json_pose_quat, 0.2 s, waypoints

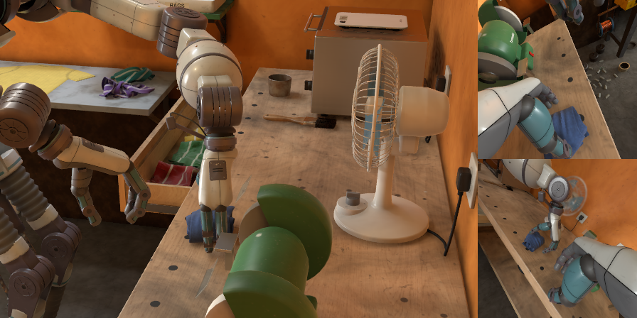R 532 -567 1003, 8 4 -100, 90 42 9, 43, tips 21 26 153, 30 90 155, 6 90 155. L 675 -385 894, -10 33 -94, -27 90 34, 95, tips 21 0 153, 30 -115 155, 6 -115 155. Base. Camera 956 -1598 1614, -16 89 -42, 98 18 1
{"right": {"position": [0.532, -0.567, 1.003], "rotation": [0.022, 0.536, 0.843, 0.037], "gripper": 0.043, "thumb": [0.021, 0.026, 0.153], "index": [0.030, 0.090, 0.155], "middle": [0.006, 0.090, 0.155]}, "left": {"position": [0.675, -0.385, 0.894], "rotation": [0.025, 0.144, -0.974, -0.172], "gripper": 0.095, "thumb": [0.021, 0.000, 0.153], "index": [0.030, -0.115, 0.155], "middle": [0.006, -0.115, 0.155]}, "base": [0.000, 0.000, 0.000]}

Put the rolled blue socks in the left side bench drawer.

{"right": {"gripper": 0.044, "thumb": [0.021, 0.027, 0.153]}, "left": {"position": [0.676, -0.384, 0.888], "rotation": [0.024, 0.144, -0.974, -0.171], "gripper": 0.094, "thumb": [0.021, -0.003, 0.154], "index": [0.030, -0.116, 0.155], "middle": [0.006, -0.116, 0.155]}}
